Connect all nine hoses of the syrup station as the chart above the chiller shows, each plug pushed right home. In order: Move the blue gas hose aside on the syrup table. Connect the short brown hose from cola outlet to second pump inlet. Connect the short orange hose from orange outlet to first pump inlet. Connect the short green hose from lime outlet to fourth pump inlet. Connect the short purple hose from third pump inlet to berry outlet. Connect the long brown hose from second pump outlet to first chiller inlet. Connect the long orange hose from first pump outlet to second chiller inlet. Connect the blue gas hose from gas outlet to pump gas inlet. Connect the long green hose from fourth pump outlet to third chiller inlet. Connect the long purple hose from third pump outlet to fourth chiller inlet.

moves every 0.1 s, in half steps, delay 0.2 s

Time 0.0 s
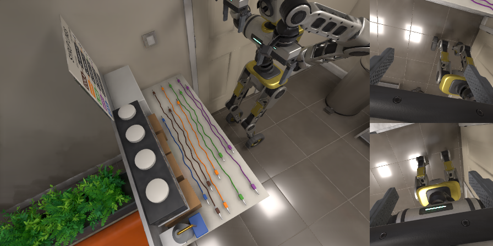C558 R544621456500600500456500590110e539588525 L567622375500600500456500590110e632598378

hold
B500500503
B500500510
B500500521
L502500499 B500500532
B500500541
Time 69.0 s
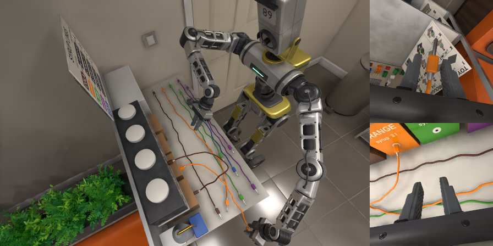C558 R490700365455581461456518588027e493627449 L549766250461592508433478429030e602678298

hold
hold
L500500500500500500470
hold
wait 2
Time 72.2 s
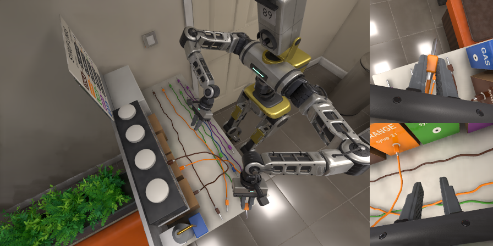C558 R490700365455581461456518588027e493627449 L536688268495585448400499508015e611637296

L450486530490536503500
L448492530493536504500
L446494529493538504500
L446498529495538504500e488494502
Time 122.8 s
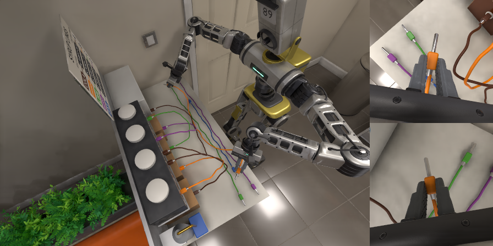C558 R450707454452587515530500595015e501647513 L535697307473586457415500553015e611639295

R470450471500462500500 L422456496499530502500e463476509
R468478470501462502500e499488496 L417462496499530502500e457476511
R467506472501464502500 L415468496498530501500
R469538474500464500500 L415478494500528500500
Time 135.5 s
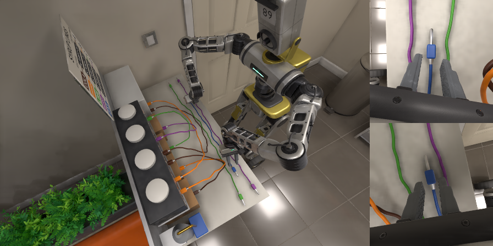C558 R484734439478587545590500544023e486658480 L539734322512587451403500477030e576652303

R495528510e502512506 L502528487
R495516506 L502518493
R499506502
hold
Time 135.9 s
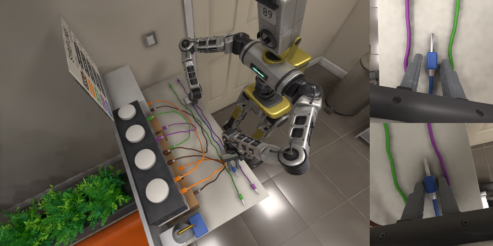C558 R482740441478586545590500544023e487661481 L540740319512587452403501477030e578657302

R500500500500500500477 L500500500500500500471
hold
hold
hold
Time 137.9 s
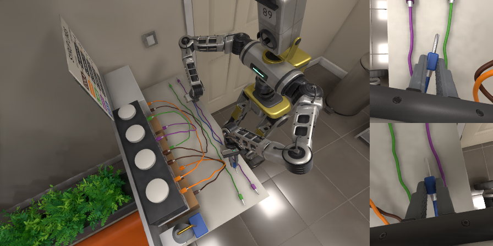C558 R486726438478587545590500544015e486655481 L539723322511587451402500478015e580649301

R538444447e497428434 L494458458500530500500
R542458431500502500500e503442413 L493488442500536500500
R543476420e506462408 L492504438500538500500
R542490416500504500500e510484403 L490508438500538500500
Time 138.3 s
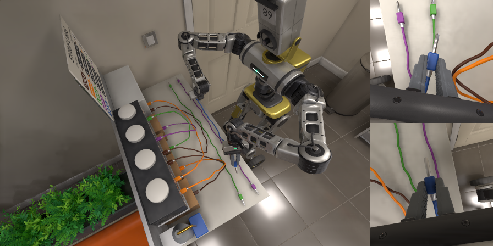C558 R494714427478587545590500544015e486642467 L537713314500587450400500499015e590643298

R541498415e514502406 L486508439498538501500
R541502413e517510411 L482510441498538501500
R541502415499502498500e527498410 L481514443500538500500
R539502415498504501500e536488412 L479514444501538502500
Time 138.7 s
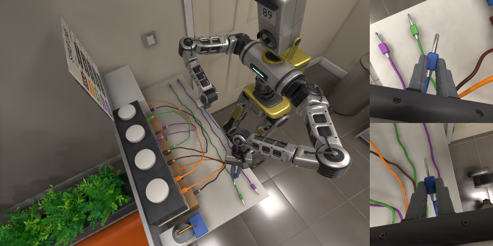C558 R503713409479586546591500542015e489641447 L534715301486587452404500528015e602645295

R536506418498504501500e538500418 L478516446501538502500
R533514421e536516426 L474516447500538500500
R527526429 L470518448500538500500
R519538438498502501500 L470518448500538500500
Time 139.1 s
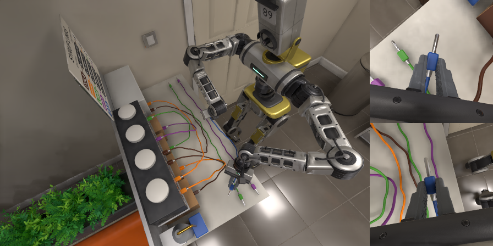C558 R511713393480586546592500540015e495640432 L530718290474587457414500551015e609647294

R508548452 L470518448500538500500
R500556465 L470518448500538500500
R494560475 L469518451500538500500
R492558480 L467518452500536500500
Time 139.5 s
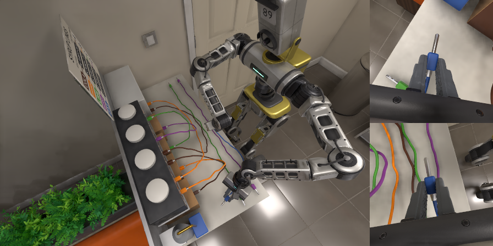C558 R514724380480586546592500539015e503650418 L522723277462587468434500575015e610649294

R492554486e511544488 L462520449498532501500
R495550489 L454522451498528501500
R498542494 L453520462500516500500
R499530498 L457516475500506500500
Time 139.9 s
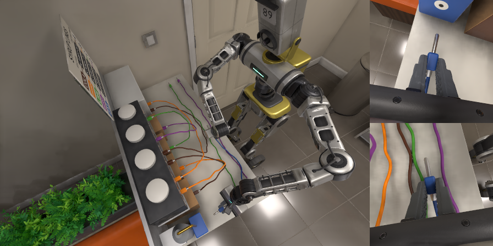C558 R512735377480587546592500539015e506657415 L515727268456587476452500588015e606651294

R500516500 L474508489
hold
hold
hold
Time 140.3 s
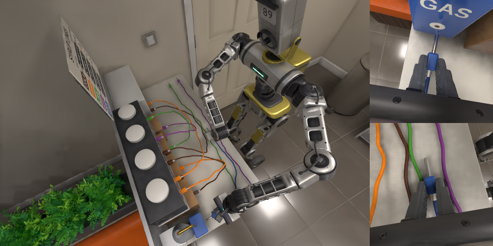C558 R512739376480586546592501539015e507661414 L508729263455587479456499590015e596654296

L494502493
L486502488
L482502489
L480502489
L478502490498498501500
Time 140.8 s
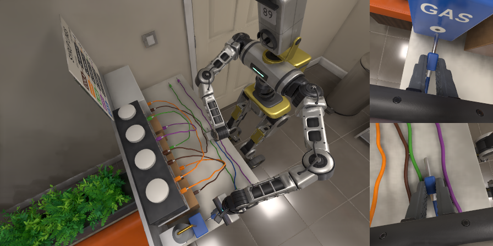C558 R512739376480586546592501539015e507661414 L506730262455587479456499590015e593655296

L476502489
L480504489497500503500
L480502489497500505500
L480502489
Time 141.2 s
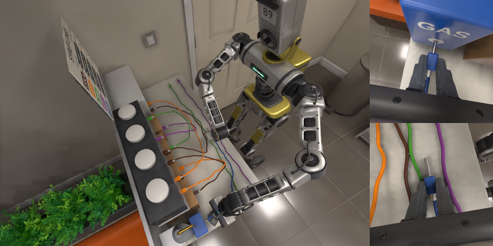C558 R512739376479587546592501539015e507661414 L503730260456587478456500590015e589657297

L476502489
L471502486
L471502486
L468502485
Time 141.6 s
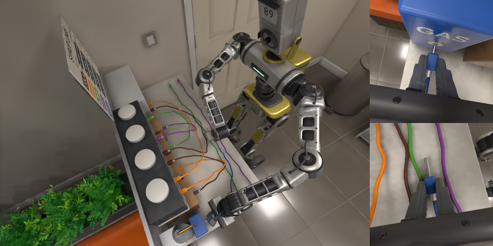C558 R512739376479587545592502539015e507661414 L502730260456587478455500590015e587658298

L468502485
L466502483
L468502485
hold
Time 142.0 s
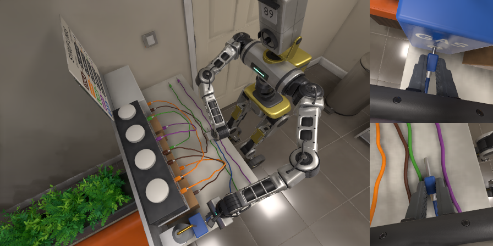C558 R512739376479587545592502539015e507661414 L501730259456587478456500590015e586658299

hold
hold
R500504500 L490502495
R500502500 L495500497
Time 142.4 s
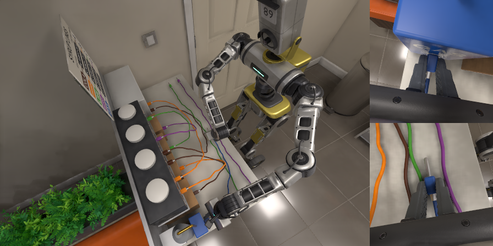C558 R512739376479587546592502539015e507661414 L499730258456587478456500590015e584659299

L497500497
R500502500501500498512 L495500497499500504512
hold
L499502498
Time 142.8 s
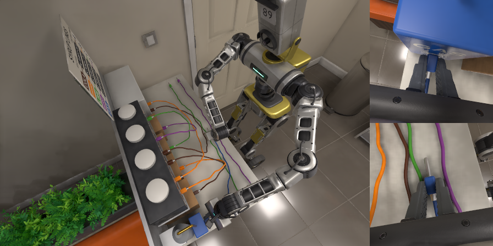C558 R512739376480587546592501539015e507661414 L499730258455586477456500590016e585659299

hold
hold
hold
L498500501
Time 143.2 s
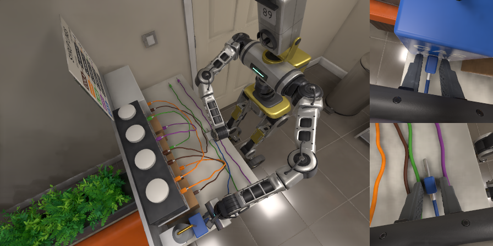C558 R512739376480586546592500539027e507661414 L498730258454586477456500590027e586659299

hold
R500488500 L507488504
R500460500 L521462508
R495432510500498500500 L539444518500504500500
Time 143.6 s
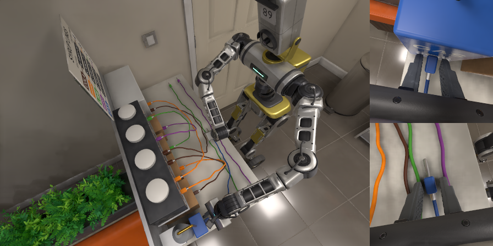C558 R512739376480586546592500539027e507661414 L498730258454586477456500590027e586659299

R489420526500496500500 L555438529500510500500e578458483
R479428548500492500500 L570450537500518500500e592468485
R469442570502486499500 L580466545500528500500e606486491
R462454582502484501500 L588482551500536500500e610502498
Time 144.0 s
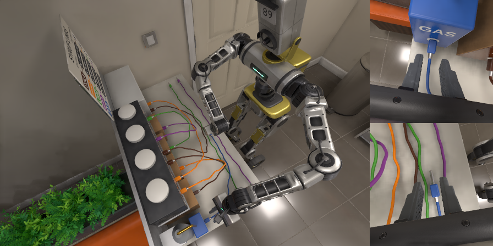C558 R510723381479587545591500542027e501649421 L510717264452585480462500593027e603650295

R459456587502484501500 L589484553501538502500
R460458589502482499500 L584488556500538500500
R458460588502482499500 L574490559500540500500
R458462588502484501500 L563494565500540500500
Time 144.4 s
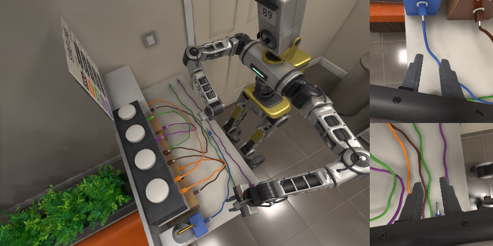C558 R502713400473586542584500554027e492640439 L529713275448585493488501599027e626652296

R458464588502484501500 L552498570501538502500
R455468587502484499500 L542502577501538502500
R453472585502486499500 L533504582502538499500
R452474583502486501500 L523506585502538499500
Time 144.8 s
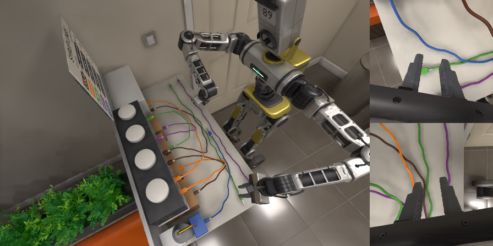C558 R492705419467586539577500564027e488633462 L540712290447584508516501599027e640655300

R451476581502486501500 L518510587502538499500
R451480581500486500500e523494604 L511510591501538502500
R451482581500486500500 L501510594501538502500
R449484580502486501500 L490514597502538499500
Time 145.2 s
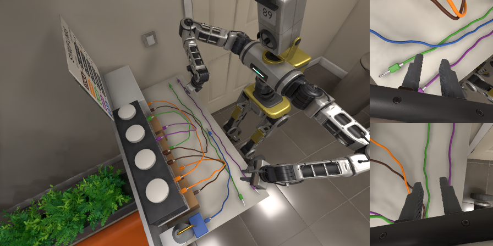C558 R483701435463586536570500571027e490632479 L544713306450584521540501592027e643656301

R448488578502488501500 L478516601502538499500
R448488578502488501500 L467516600502536501500
R450486578501486502500 L458516598503532503500
R456488570501488502500 L451518594502530501500
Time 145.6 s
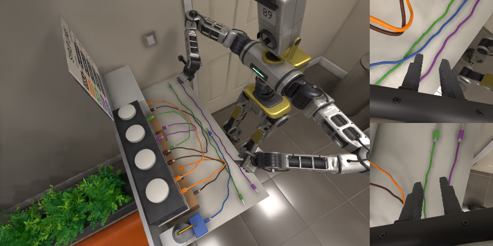C558 R471697454459585532562500579027e499636507 L540717330459583536567500574027e632654297

R464492555502490501500 L446518591501530502500
R476494537e518514520 L445518588501528502500e380478496
R488496516500498500500e512504511 L446520585502526501500e380480505
L446522577502524501500e391496514
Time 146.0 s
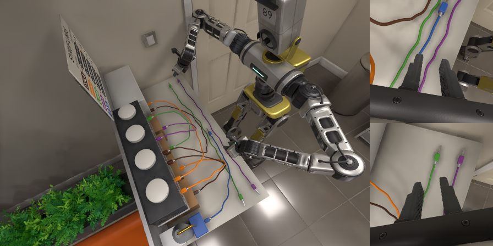C558 R463695466456585530556500583027e507642519 L529721351467583546582500558027e608653294

L448528570502522501500
L453526558501520502500
L462524547500516500500
L474516531500510500500
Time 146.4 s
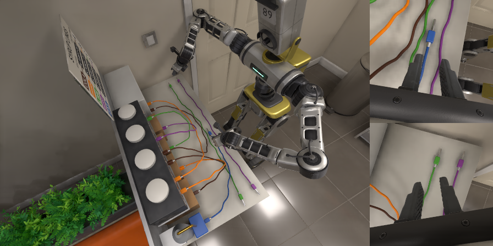C558 R462695467456585529556500583027e508642519 L519726365474582551590500544027e590653297

L488506514
hold
hold
hold
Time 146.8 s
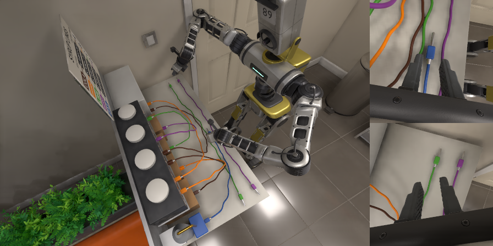C558 R462695467456585529556500583027e508642519 L514728371478582553592500538027e580657301

hold
hold
L501502498
hold
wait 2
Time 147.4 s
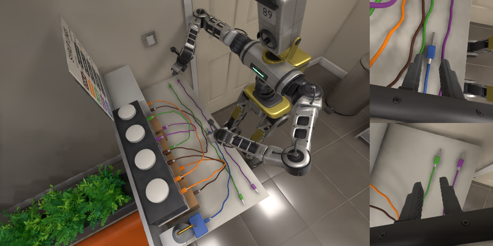C558 R462695467456585529556500583027e508642519 L514729370478582553592500539027e580657301

L502500501496500507497
L504502505494498514496
L500512513493496517500e494484502
L495524518492496515500
L491530519497498509500
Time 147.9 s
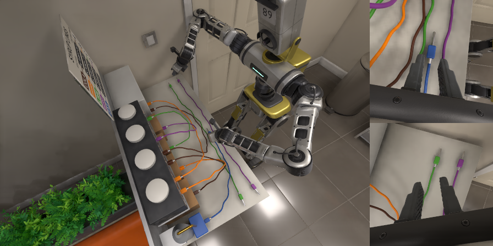C558 R462695467456585529556500583027e508642519 L515729371473582551592506539023e581656300

L491534517
L489534514
L493528511
L495516506
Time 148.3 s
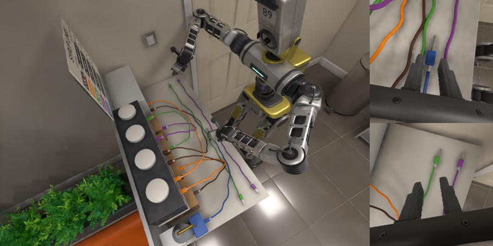C558 R462695467456585529556500583027e508642519 L513736375466581548590514540023e575658303

hold
hold
L500500500500500500477
hold
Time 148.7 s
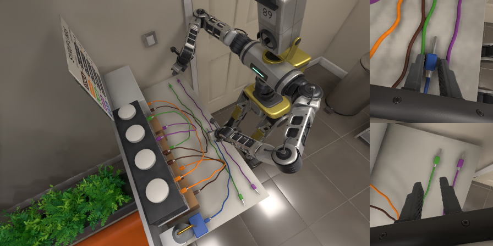C558 R462695467456585529556500583027e508642519 L512739376466581548590514540023e574659304

hold
hold
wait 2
L507470496
L514438490e523458485
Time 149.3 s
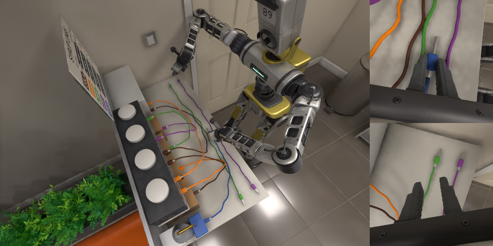C558 R462695467456585529556500583027e508642519 L512739376466581548590514540015e574659304

L517416487
L521408485500498500500
L515404475500492500500
L509408462499484498500
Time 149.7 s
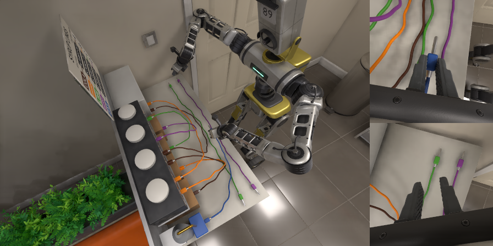C558 R462695467456585529556500583027e508642519 L516722373465581547590514541015e582650300

L501422449501474498500e557460487
L492436440503466497500
L487446435503464497500
L484450432501462498500
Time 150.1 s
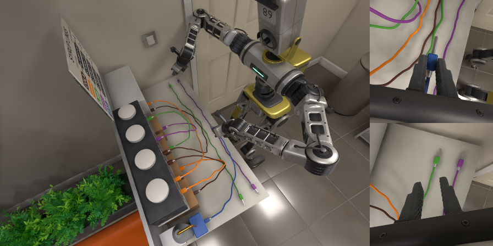C558 R463695467456585529556500583027e508642519 L517706364460581542583513554015e591643298

L484452434501462498500
L484454434501462498500
L486456433501462498500
L486456431501462498500e521482502
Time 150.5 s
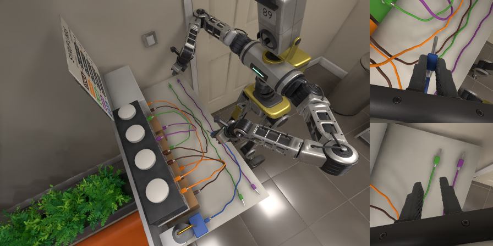C558 R462695467456585529556500583027e508642519 L513694348450582529562510578015e602639296

L484460432503462497500e516480504
L484466432504462499500
L485470429502462499500
L484474427502462499500
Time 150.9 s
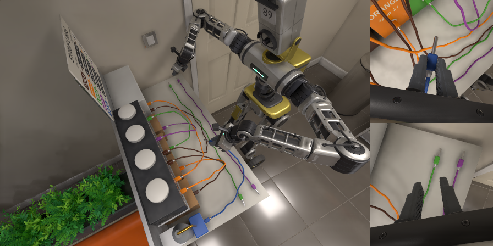C558 R462695467456585529556500583027e508642519 L510686333445582516537507592015e607635297

L484478425502462499500
L483484424502462499500
L483490422504462499500
L485494421504464499500e490492503
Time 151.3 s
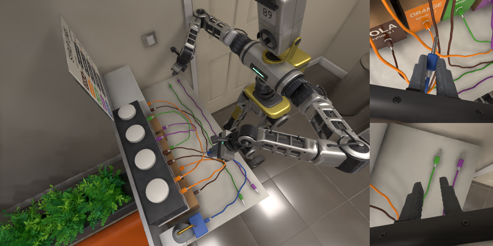C558 R462695467456585529556500583027e508642519 L506681317443582502510505599015e607635297

L485498421502464499500e489490503
L482498420502462501500e482494503
L482502420502462501500e480496504
L482502420502462501500
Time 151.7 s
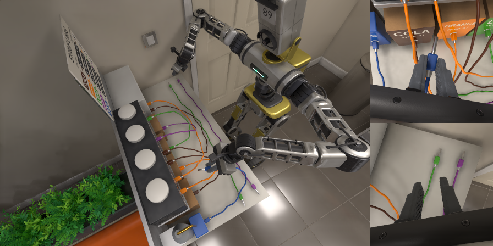C558 R462695467456585529556500583027e508642519 L503680302444582490485502599015e606633297

L475504424502466499500
L465510431500472500500
L458514450500484500500
L458514471
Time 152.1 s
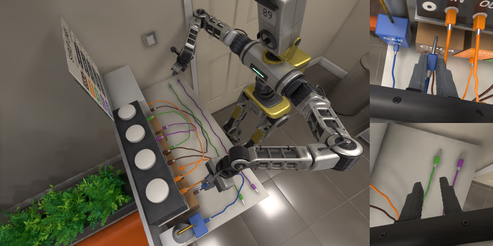C558 R463695467456585529556500583027e508642519 L497681283449583476458500591015e597633299

L474510489
hold
L500498500
hold
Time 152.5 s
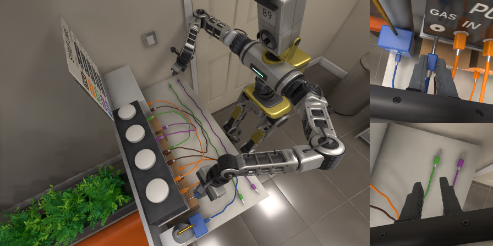C558 R462695467456585529556500583027e508642519 L491684279450583475456500590015e591634300

hold
L500500500
hold
L494500495501500502500
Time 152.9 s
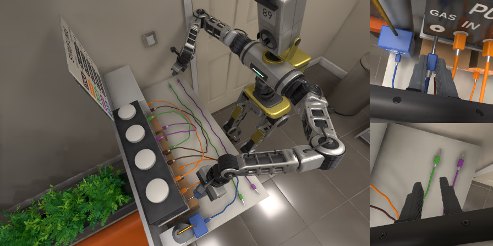C558 R462695467456585529556500583027e508642519 L491683279450583475456500590015e591634300

L487500491
L481500491
L479500492
L480500489498500501500
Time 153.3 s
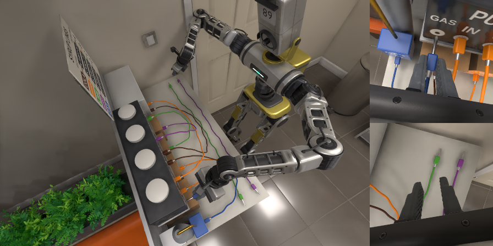C558 R462695467456585529556500583027e508642519 L489683278449582475456500590015e589635300

L479500492e481498508
L481502493499500502500e485498507
L481502493499500504500e487498506
L481502493e487504504
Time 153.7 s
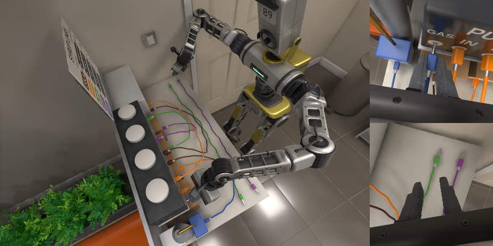C558 R463695467456585529556500583027e508642519 L485683276449582474455500590015e584635302

L483500493499500502500
L481500491
L478500490
L478502490
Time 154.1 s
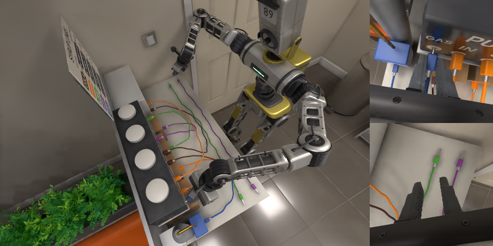C558 R463694467456585529556500583027e508642519 L484683275449582474455500589015e582635303

L483500493
L484500494
L483500493
hold
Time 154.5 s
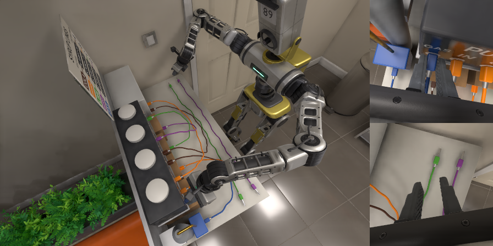C558 R463695467456585529556500583027e508642519 L482683274449582474455500589015e580636303

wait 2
L490500495
L497500497
L498498499
L498498499499500502512
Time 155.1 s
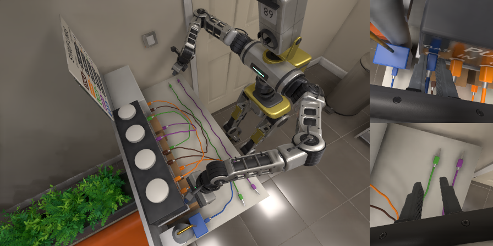C558 R463695467456585529556500583027e508642519 L482683274449582474455500589015e580636303

hold
hold
hold
hold
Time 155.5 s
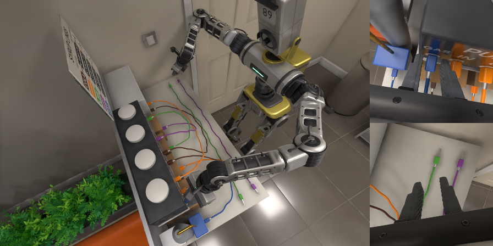C558 R462695467456585529556500583027e508642519 L481683274448581474455500590027e581636303

hold
R492522507500510500500 L515476508
R481544514500520500500 L534454515
R474562518499526498500e480518483 L551446524500494500500
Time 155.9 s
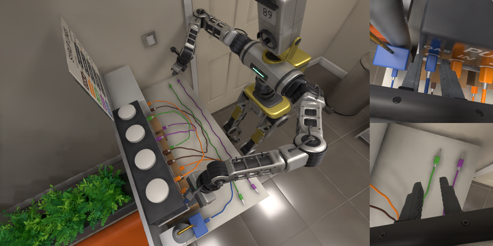C558 R462695467456585529556500583027e508642519 L482683274448581474455500589027e581636303

R470572519498530499500 L566454532501488498500e562466492
R469576522498532499500e476522476 L582474536503478497500e569470492
R469574522498532501500e475524474 L592494541503470495500e569480492
R473572521500532500500 L596506542503466495500e565490493
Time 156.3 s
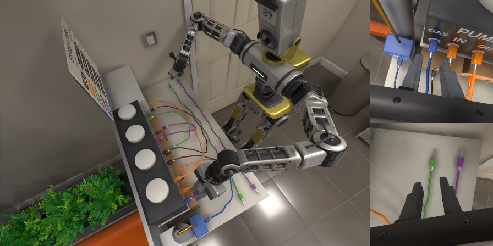C558 R456709471464586537572500569027e503646514 L494672280450581471450500587027e596628300

R474566518499528498500 L596510542505464494500e559496495
R477554515498522499500 L598516540505464494500e553502497
R484540511498518501500 L595520538505462494500e547506496
R492522507 L588528534505462496500e537508497
